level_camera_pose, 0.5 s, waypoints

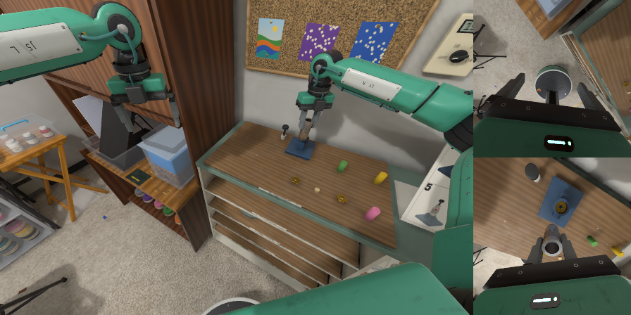R 270 345 561, 0 100 -1, 100 0 10, 35. L -223 241 396, 0 100 0, 98 0 20, 110. Base. Camera 1380, 0 68 74, 100 0 0
R567586390500600499600500510035 L444560349500600500598500520110 B500500500

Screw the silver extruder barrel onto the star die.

R575588403501600500597499525026
